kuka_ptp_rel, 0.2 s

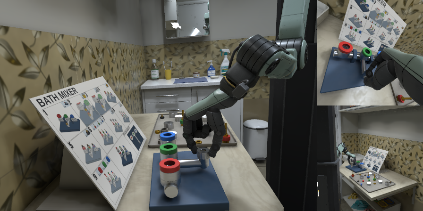R joints 0 20 79 -37 -95 80, 624 -119 85, -1 1 -100, 9 -100 -1, 14, tips 20 33 148, 20 81 150, 8 52 85, -13 49 76. Torso joints 753. Base. Camera 1104 140 337, -75 -62 -23, -63 78 -7

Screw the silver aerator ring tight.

PTP_REL {A1 0.61, A2 -2.53, A3 3.62, A4 1.16, A5 4.39, A6 -7.36}
GRIP(0.0)
SET_thumb({thumb_x 1.3, thumb_y 10.5, thumb_z -4.0})
SET_index({index_x 2.1, index_y -10.4, index_z -4.8})
SET_middle({middle_x -0.4, middle_y -0.6, middle_z -4.6})
SET_ring({ring_x 0.1, ring_y 0.3, ring_z -3.2})
